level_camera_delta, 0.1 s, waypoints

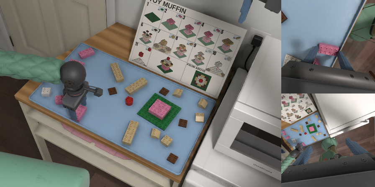R 315 499 579, 0 100 0, 79 0 -62, 110. L -184 1042 707, 0 100 0, -39 0 -92, 64. Camera 1079, 4 79 61, 100 -5 0

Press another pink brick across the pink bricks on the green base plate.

R500500500500499500500 L500499500500502499500
